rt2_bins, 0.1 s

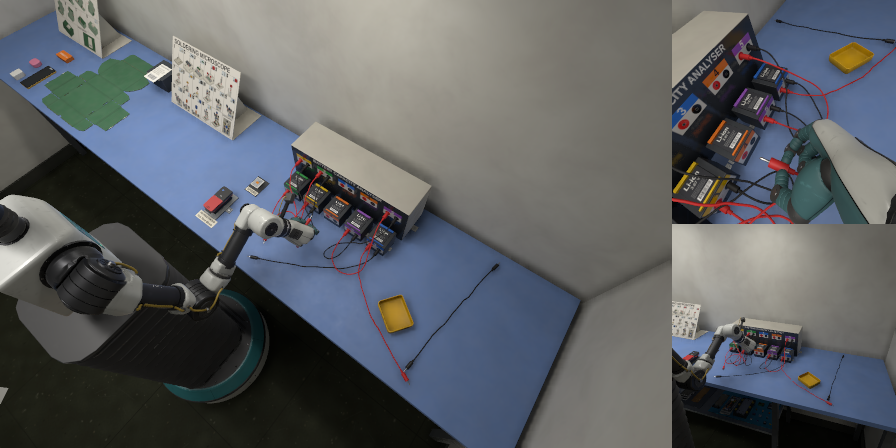R 535 -307 135, 57 37 -74, 15 -92 -36, 1, tips 19 35 106, 19 56 107, 7 45 63, -10 44 55, -22 42 51. Base. Camera 139 -772 1207, 37 31 -87, 61 -79 -3

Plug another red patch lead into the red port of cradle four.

0 135 129 111 125 137 124 255 128 128 128 128 128 128 128 128 128 128 128 128 128 128 128 128 128 128
